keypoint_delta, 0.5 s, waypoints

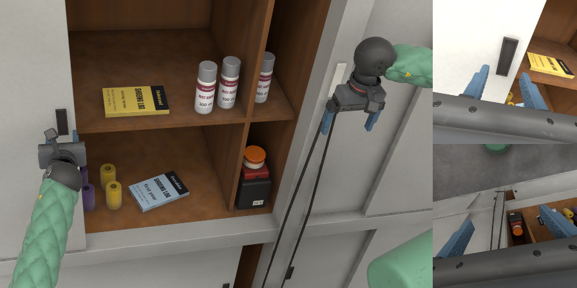R 413 808 996, -1 100 2, -97 0 -24, 110. L -299 958 1044, -22 20 95, 97 0 22, 52. Camera 1548, 7 67 74, 99 -11 0

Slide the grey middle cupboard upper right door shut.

R499500501 L488501551
